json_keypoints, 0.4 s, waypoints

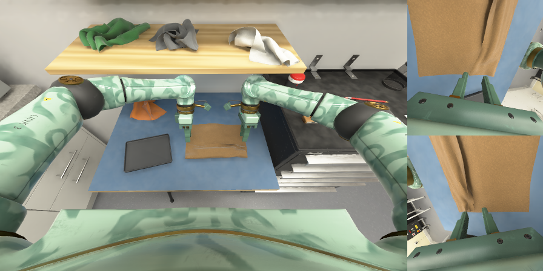R 442 -177 871, -41 0 -91, 91 0 -41, 31. L 440 67 871, -41 0 -91, -91 0 41, 32. Base. Head 0 58. Camera 127 0 1382, 53 0 -85, 0 -100 0
{"right": {"points": [490.7, -177.2, 980.6, 418.5, -177.5, 881.4, 465.5, -177.3, 860.5]}, "left": {"points": [488.4, 67.2, 980.2, 416.0, 67.1, 881.0, 463.4, 66.9, 860.0]}, "base": [0.0, 0.0, 0.000], "head": [-0.001, 1.013]}

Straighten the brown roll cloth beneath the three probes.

{"right": {"points": [483.7, -175.8, 994.1, 422.0, -176.2, 888.0, 470.7, -175.9, 872.0]}, "left": {"points": [481.8, 65.5, 993.5, 419.3, 65.8, 887.8, 468.5, 65.6, 871.4]}, "base": [0.2, 0.0, 0.000]}
